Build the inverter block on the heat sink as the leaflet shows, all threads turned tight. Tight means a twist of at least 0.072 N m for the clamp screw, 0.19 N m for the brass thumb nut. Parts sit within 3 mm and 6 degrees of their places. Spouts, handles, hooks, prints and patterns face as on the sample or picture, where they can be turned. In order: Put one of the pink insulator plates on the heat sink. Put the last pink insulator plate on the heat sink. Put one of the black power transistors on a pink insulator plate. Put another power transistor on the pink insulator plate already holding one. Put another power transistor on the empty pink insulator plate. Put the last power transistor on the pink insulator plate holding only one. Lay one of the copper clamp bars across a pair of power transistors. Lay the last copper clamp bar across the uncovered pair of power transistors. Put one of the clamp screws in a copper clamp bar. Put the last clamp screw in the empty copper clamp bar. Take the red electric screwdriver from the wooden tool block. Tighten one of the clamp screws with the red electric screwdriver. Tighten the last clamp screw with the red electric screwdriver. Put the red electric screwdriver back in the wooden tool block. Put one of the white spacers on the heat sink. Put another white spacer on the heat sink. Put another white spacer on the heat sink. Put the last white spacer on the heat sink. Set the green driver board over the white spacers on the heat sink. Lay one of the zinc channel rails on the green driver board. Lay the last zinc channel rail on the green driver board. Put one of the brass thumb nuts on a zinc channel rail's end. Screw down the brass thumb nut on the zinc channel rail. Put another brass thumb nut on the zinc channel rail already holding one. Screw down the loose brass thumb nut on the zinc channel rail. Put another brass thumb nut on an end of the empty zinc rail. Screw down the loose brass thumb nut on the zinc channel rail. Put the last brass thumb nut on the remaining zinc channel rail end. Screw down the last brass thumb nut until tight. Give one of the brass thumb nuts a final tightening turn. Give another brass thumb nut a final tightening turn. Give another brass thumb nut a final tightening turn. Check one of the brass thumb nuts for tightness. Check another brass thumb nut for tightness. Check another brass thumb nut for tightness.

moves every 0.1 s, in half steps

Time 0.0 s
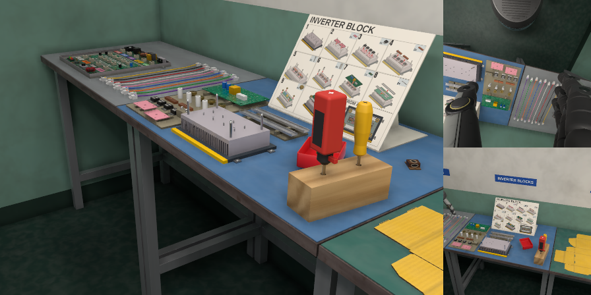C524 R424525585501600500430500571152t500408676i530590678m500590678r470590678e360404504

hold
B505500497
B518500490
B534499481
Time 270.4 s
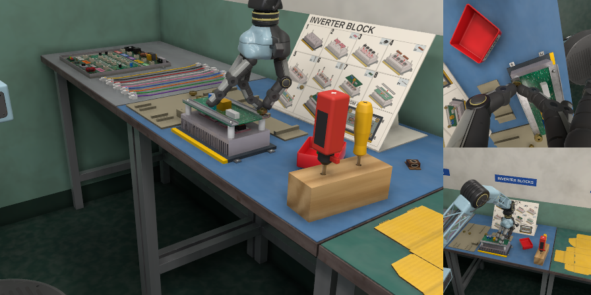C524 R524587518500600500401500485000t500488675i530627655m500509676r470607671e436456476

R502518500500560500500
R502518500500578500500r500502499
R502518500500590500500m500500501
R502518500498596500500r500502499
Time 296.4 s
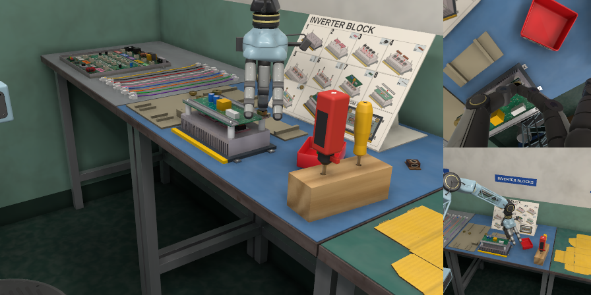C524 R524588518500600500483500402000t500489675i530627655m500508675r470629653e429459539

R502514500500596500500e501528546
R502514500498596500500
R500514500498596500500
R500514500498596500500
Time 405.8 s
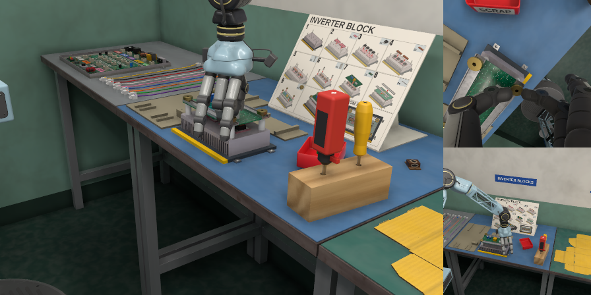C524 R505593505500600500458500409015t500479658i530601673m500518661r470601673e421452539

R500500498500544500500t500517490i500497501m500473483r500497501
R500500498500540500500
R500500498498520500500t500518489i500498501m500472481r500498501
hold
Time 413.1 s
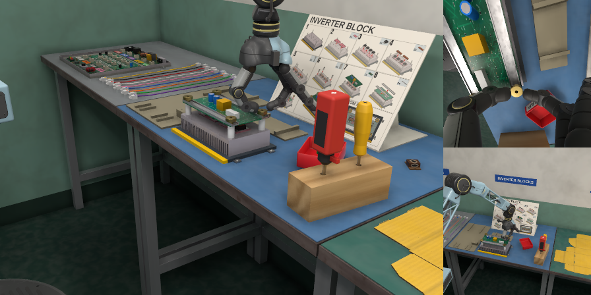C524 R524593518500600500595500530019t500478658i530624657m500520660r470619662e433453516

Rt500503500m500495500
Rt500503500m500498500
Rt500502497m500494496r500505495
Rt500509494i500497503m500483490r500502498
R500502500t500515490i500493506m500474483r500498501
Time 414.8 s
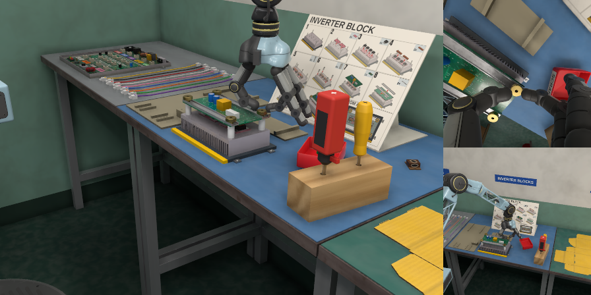C524 R524593517500600500593500462015t500479659i530600675m500518661r470603673e432455524

R500502502498526500500
R500502502498548500500
R500502502500538500500
hold
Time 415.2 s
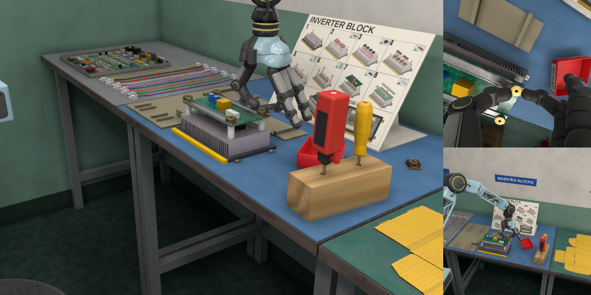C524 R524593517500600500582500443015t500479659i530600675m500518661r470603673e432456527

hold
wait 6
Rt500510495m500484491r500503498
Rt500499500m500499500r500501500
Rm500501500
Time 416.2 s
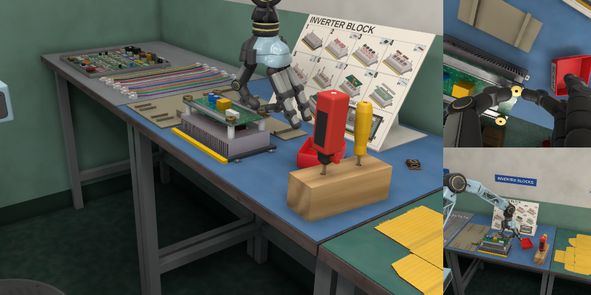C524 R524593517500600500582500443016t500479659i530600675m500518661r470602674e432456527

Rt500499500
R500500500t500498500m500501500r500500501
Ri500502499m500502500r500500501
Rt500495500i500504497m500506500r500502499
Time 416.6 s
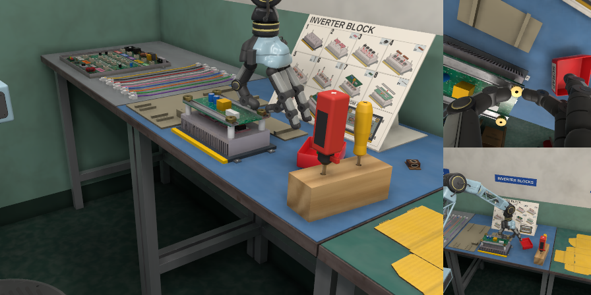C524 R524593518500600500582500442018t500477659i530600674m500519661r470603673e432456527

Rt500496500i500514491r500513491
Rt500498499i500515490m500503499r500509494
Ri500516489r500515489
Ri500512491r500510493
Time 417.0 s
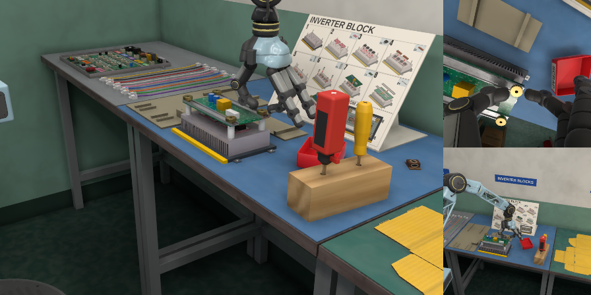C524 R524593517500600500581500442026t500474658i530614666m500524661r470611668e432456527

Ri500508493
R498490500500498500500r500506494
R498470502500492500500i500502498r500507494
R495460509500478500500
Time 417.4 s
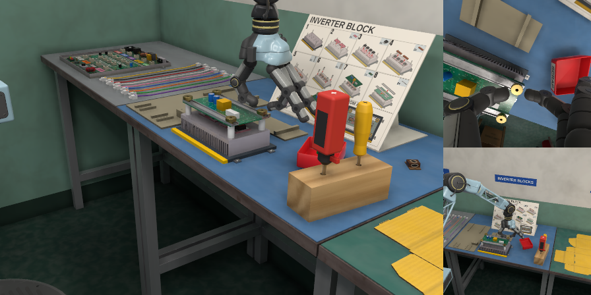C524 R524590518500600500583500444026t500474658i530620661m500523660r470622659e430454527

R488466518500456500500i500503497
R483480524500440500500i500505496e481480490
R481490526500430500500
R481496530500426500500
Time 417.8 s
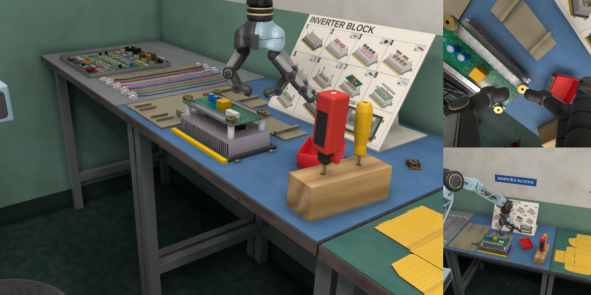C524 R521585522500600500598500482026t500474658i530622659m500523660r470625657e426450524

R481500530500424500500
R481500530500424500500
R479500531500424502500
R479500529500426502500
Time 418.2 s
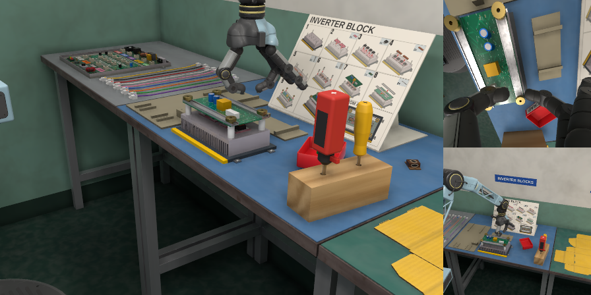C524 R517585529500600500592500538026t500474658i530623658m500523660r470625657e424447520

R481500526500426500500
R481500528500426500500
R481498528502424500500
R481500528502424502500
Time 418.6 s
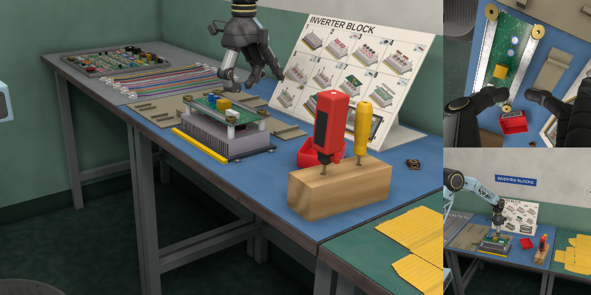C524 R513585535501600500557500582026t500474658i530623658m500523660r470625657e423445516

R481500526500426502500
R481500528500426500500
R482500532500426500500
R481500528500426500500
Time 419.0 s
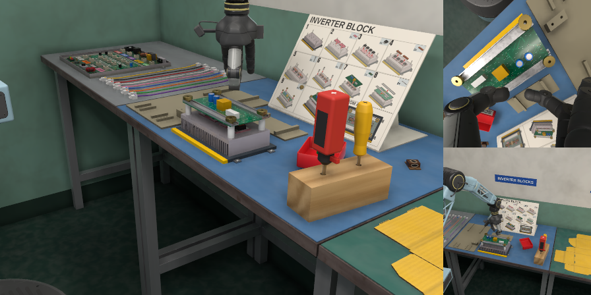C524 R508585541500600500505500600026t500474658i530623658m500523660r470625657e423444512

R481500528500426500500
R481500528502424502500
R481500528502424502500
R481500528500426500500
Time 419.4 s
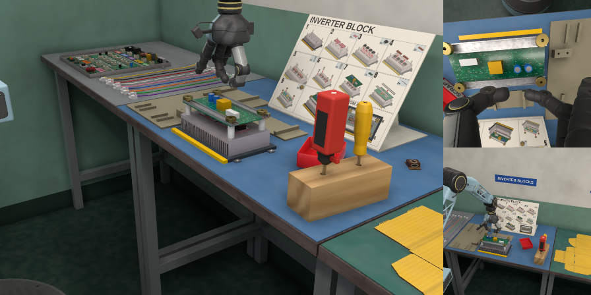C524 R504585547500600500450500587026t500474658i530623658m500523660r470625657e423444509

R479498531500426500500
R479500531500426500500
R481502528502426502500
R483500526502428502500
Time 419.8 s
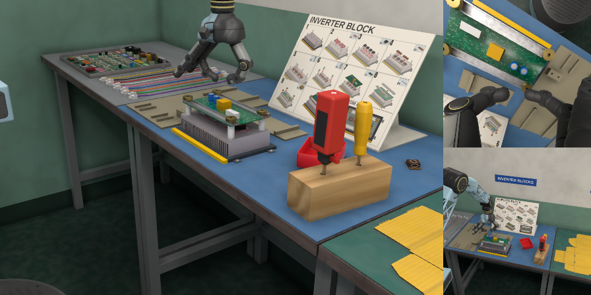C524 R500585554500600500412500547026t500474658i530623658m500523660r470625657e424444505

R483500526500430500500
R485508524500442500500
R488514518500462500500e508506501
R495520507500480500500e508508503
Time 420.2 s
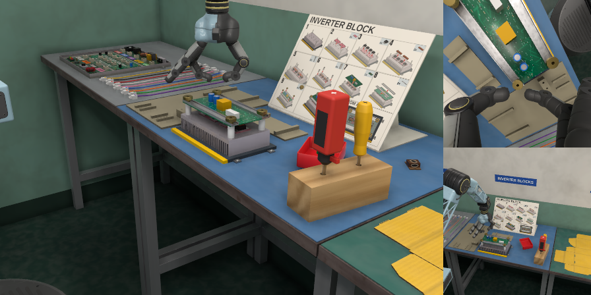C524 R497587559500600499400500506026t500474658i530623658m500523660r470625657e426445504

R498522502e510510503
R500524500e512510503
R500522500e511508505
R498516500e509506505
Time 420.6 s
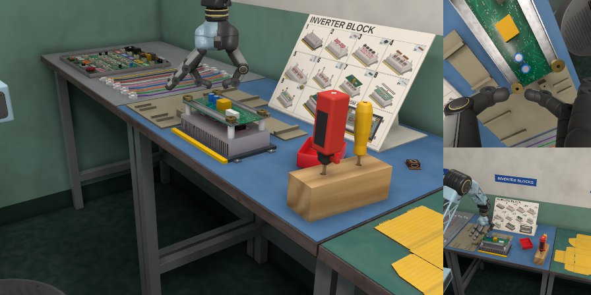C524 R497591559500600500400500503026t500474658i530623658m500523660r470625657e428447505

R500510500e504504503
R502506498
hold
R500500500
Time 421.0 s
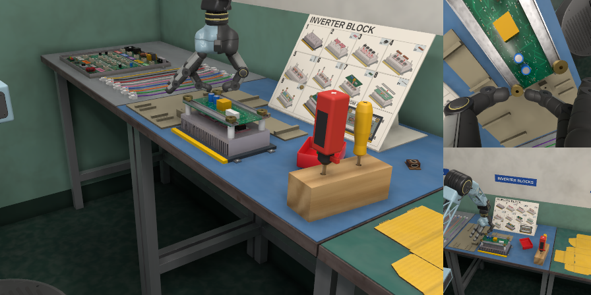C524 R497593559500600500400500503026t500474658i530623658m500523660r470625657e429448505

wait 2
Rt500503500i500501499m500496500
R498498498t500505500m500495500
Rm500495500
Rt500504500i500502498m500495500
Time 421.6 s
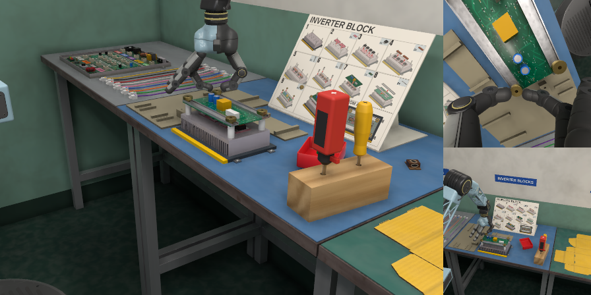C524 R497593559500600500400500503018t500478657i530623659m500519660r470625657e428447505

Rt500503500m500495500
R500500502t500498500m500495500
Rt500502499i500502498m500494497r500499501
Rt500509495i500499501m500484490r500496503
Rt500515491i500495504m500475483r500492506
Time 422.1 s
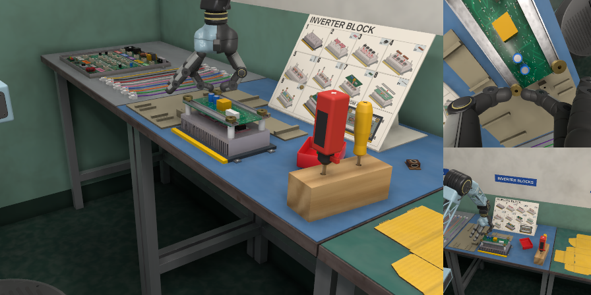C524 R496593559500600500400500503015t500478658i530621661m500517661r470622660e428447505

Rt500517490i500492506m500473481r500493506
R500500500500502500500t500519489i500491507m500471480r500492506
R500500500500516500500i500492506r500492506
R500500500500534500500i500492505r500492506
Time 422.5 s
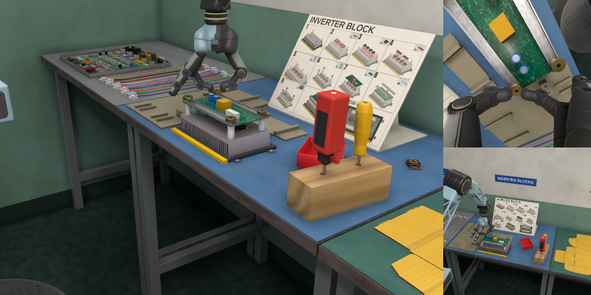C524 R497593559500600500401500511015t500479658i530611668m500517661r470612667e428447506

R500500500500562500500i500496503r500492505
R500500500500586500500t500518489i500496502r500492505
R500500498500578500500i500496502r500495503
R500500498500554500500i500498501r500495503
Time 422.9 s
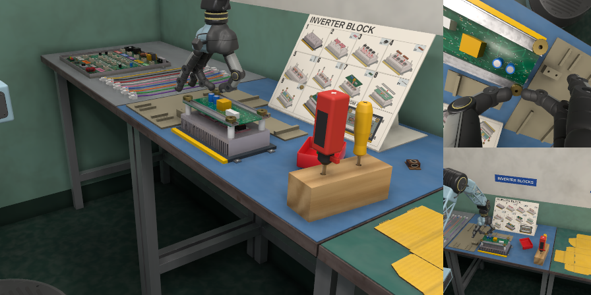C524 R497593559500600500420500559015t500479658i530604672m500517661r470604672e425446511

R500500498500530500500i500496502r500496502
hold
hold
R500500498500526500500i500496502r500497501
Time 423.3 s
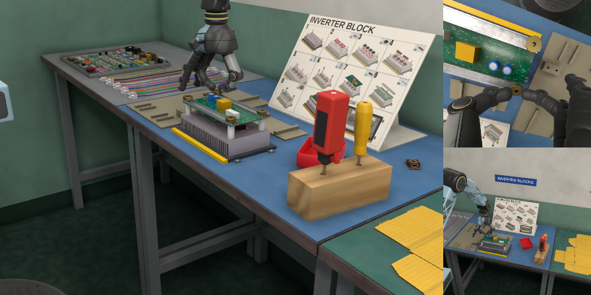C524 R497593559500600500426500567015t500479658i530601674m500517661r470600674e425446513

R500500498500546500500
R500500498500536500500i500496502r500497501
Rr500496501
hold
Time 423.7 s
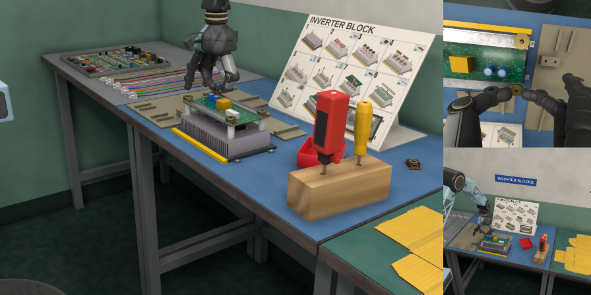C524 R497593559500600500441500581015t500479658i530597676m500517661r470594676e424445515

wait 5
R498500500
hold
hold
R498500498500526500500
R498500498500548500500
R498500500500538500500
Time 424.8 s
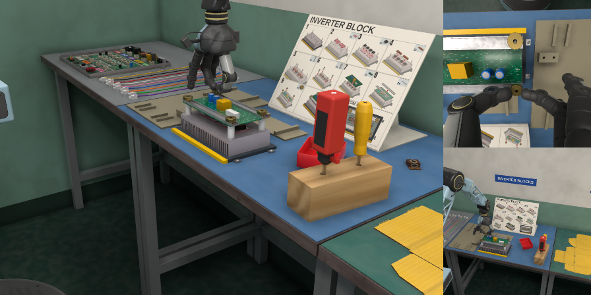C524 R497593559500600500455500589015t500479658i530597676m500517661r470594676e423445517

hold
hold
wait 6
Rt500510495m500484491
Rt500501500m500499500
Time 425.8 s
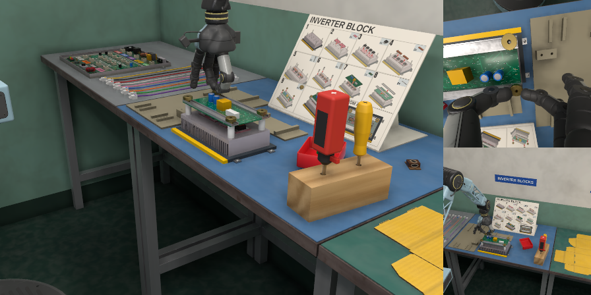C524 R497593559500600500461500592015t500479658i530597676m500517661r470594676e423445518

Rt500499500m500501500
hold
Rt500498500m500502500
R500500500i500502499m500502500r500502499
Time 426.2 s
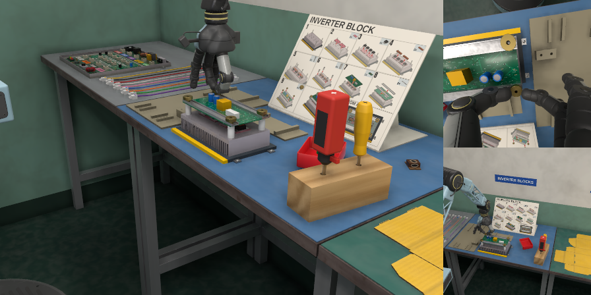C524 R497593559500600500461500592017t500477658i530597676m500518661r470594676e422445518

Rt500495500i500508496m500506500r500509496
Ri500516490m500506499r500519490
R500500498t500498500i500516490m500504499r500517490
Ri500515490r500516490
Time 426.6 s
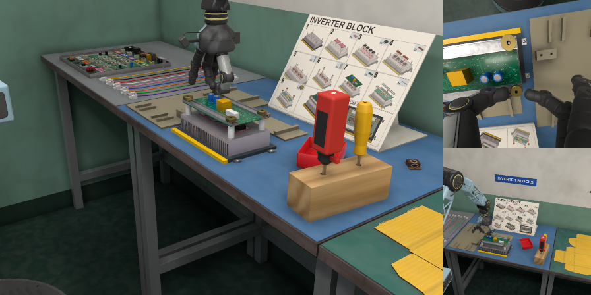C524 R497593559500600500461500592026t500474658i530613666m500524660r470612667e423445518

Ri500512491r500512491
Ri500508493r500509493
R498488500500498500500i500505495r500506495
R498470500500494500500i500503497
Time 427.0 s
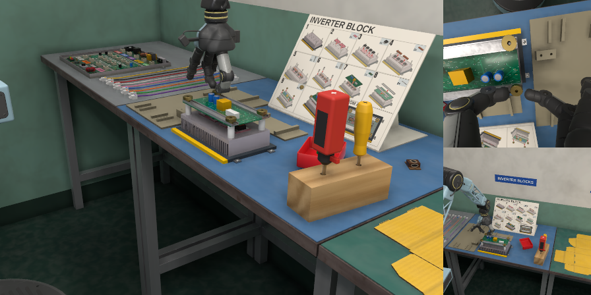C524 R496592559500600500461500592026t500474658i530622659m500524660r470623658e422445517

R491460493500478500500
R482464486500456500500
R474478481500440500500
R469492479500430502500
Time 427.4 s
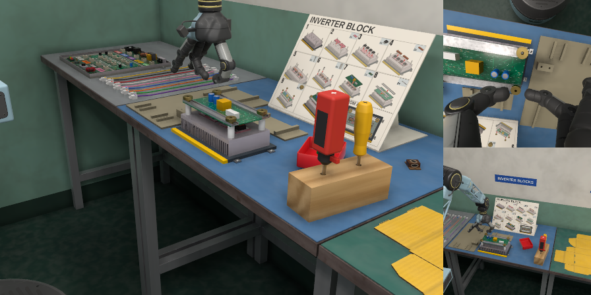C524 R492585556501600500431501573026t500474658i530624657m500524660r470625657e418440512

R467498478500426502500
R467500478500426502500
R467498480500426500500
R467500480500424500500
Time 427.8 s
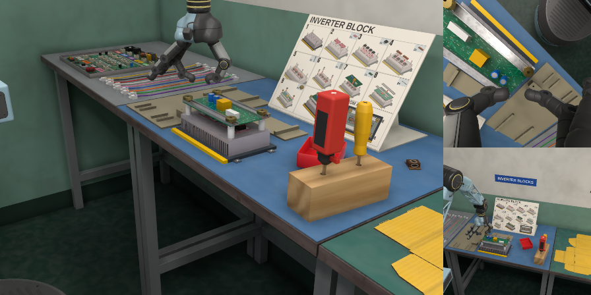C524 R485585551501600500403501524026t500474658i530624657m500524660r470625657e415438504

R467500478500426502500
R469500479500430502500
R476506483502442500500
R482514488500460500500e501500488
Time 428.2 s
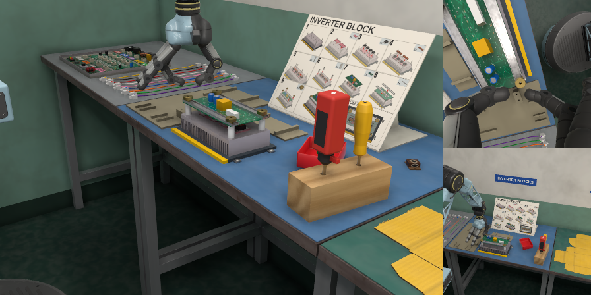C524 R479586547501600500403501477026t500474658i530624657m500524660r470625657e413436496

R491520493500478502500e508506499
R496524500e515508504
R498524500e517510504
R500522500
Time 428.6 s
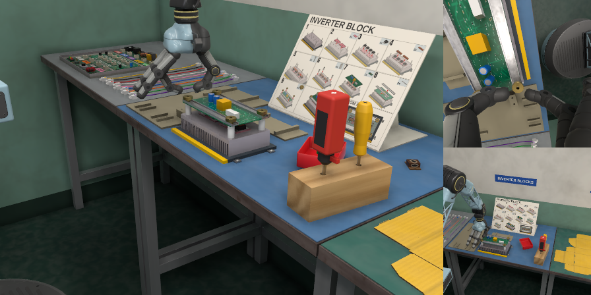C524 R478591547500600500404500471026t500474658i530624657m500524660r470625657e416438497

R500518498
R502510498
R500504498
R500502500
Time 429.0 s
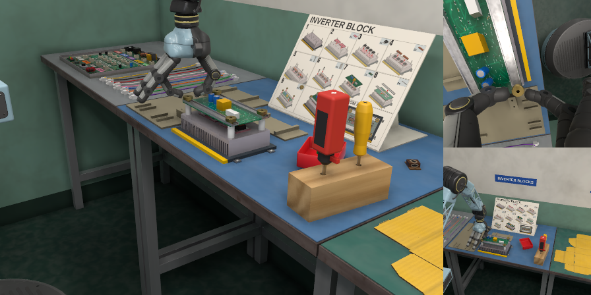C524 R478593546500600500404500471026t500474658i530624657m500524660r470625657e417439497

hold
hold
R498500500t500502500m500498500
R496500498t500505500m500495500
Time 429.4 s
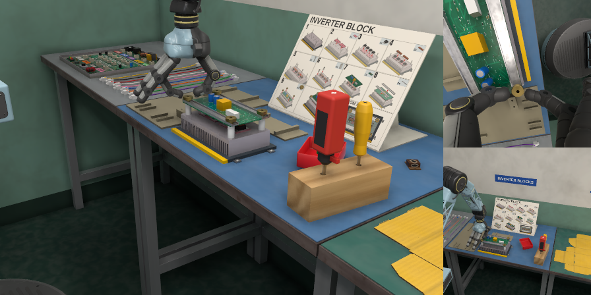C524 R478593546500600500404500471025t500475658i530624657m500523660r470625657e418439497

Rm500495500
R498498500t500504500m500495500
Rt500503500m500495500
Rt500503500m500495500
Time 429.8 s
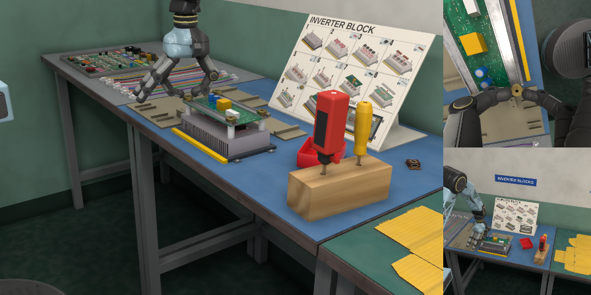C524 R478593546500600500404500471016t500479659i530624657m500518661r470625657e417438497

Rt500502498i500499501m500494497
Rt500509494i500495504m500484490r500496503
Rt500515489i500493506m500474482r500493506
Rt500517489i500492506m500472481r500493506
R500500500500502500500t500519488i500492506m500470480r500492506
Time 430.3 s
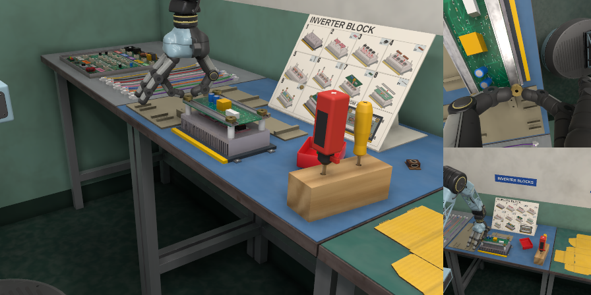C524 R478593546500600500404500471016t500479658i530618663m500518661r470619662e417438497

R500500500500516500500i500492506r500492506
R500500500500534500500i500492505r500492506
R500502500500562500500i500492505r500492505
R502502500498586500500i500492505
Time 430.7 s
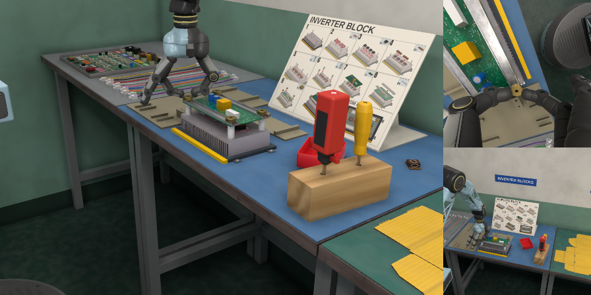C524 R478593546500600500400500497016t500479659i530608669m500518661r470609669e416438500

R502500500498578500500i500492505r500497502
R502500500500554500500i500492504r500495503
R500500498500528500500i500493504
R500500498500510500500i500494503r500498501
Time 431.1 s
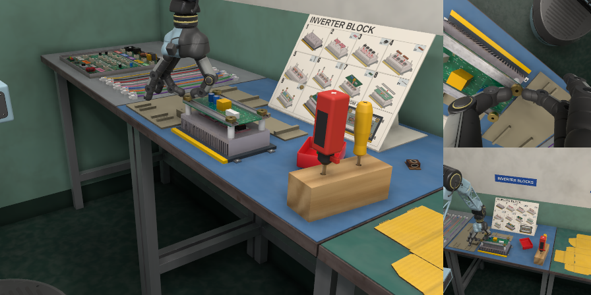C524 R478593546500600500408500538016t500479659i530598675m500518661r470603673e414437504

Rr500498501
hold
R500502498500502500500
R500502498500520500500
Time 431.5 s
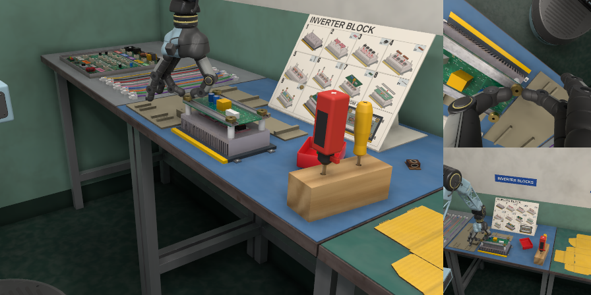C524 R478593546500600500408500540016t500479659i530595676m500518661r470601674e414437504

R500500498500542500500
R500500498498538500500
hold
hold
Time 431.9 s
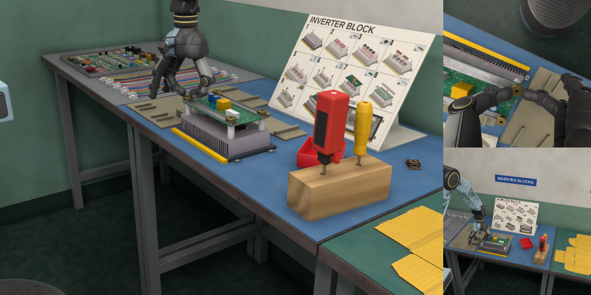C524 R478593546500600500419500559016t500479659i530595676m500518661r470601674e413437507

R500502498500526500500
R500502498500546500500
R500500498500536500500
hold
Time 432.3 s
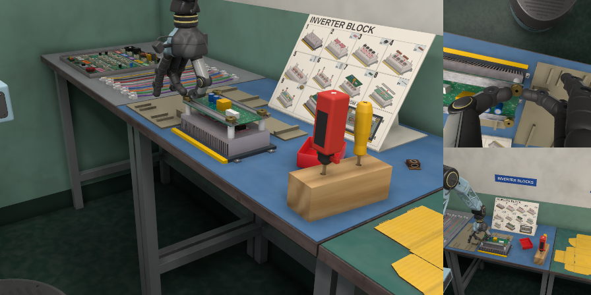C524 R478593546500600500433500575016t500479659i530595676m500518661r470601674e412436509

hold
R500500498500526500500
R500500498500548500500
R500500498500538500500
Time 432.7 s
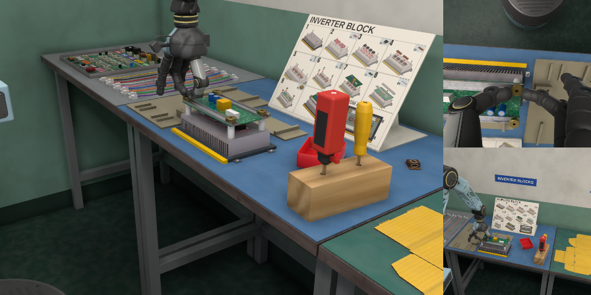C524 R478593546500600500448500585016t500479659i530595676m500518661r470601674e411436511

hold
hold
hold
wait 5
R500500498500526500500
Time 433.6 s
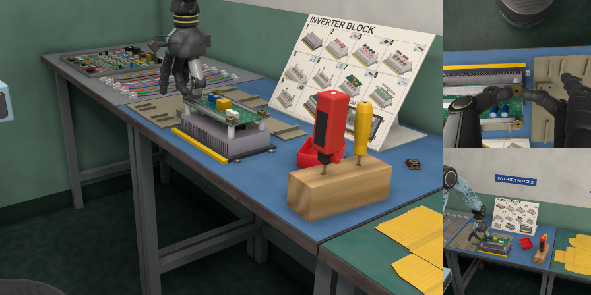C524 R478593546500600500453500588016t500479659i530595676m500518661r470601674e411436511

R500500498500548500500
R500502498500538500500
hold
hold
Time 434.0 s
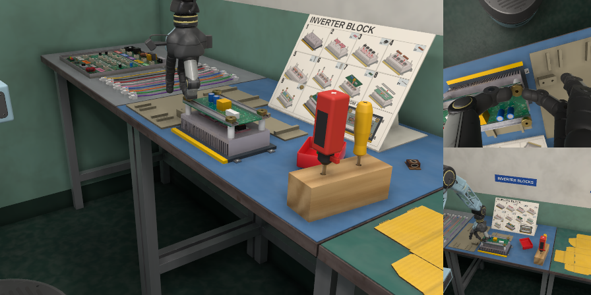C524 R478593546500600500473500596016t500479659i530595676m500519661r470601674e410436513

R500502500498528500500
R500502500498548500500
R500502500500536500500
R500500500500514500500
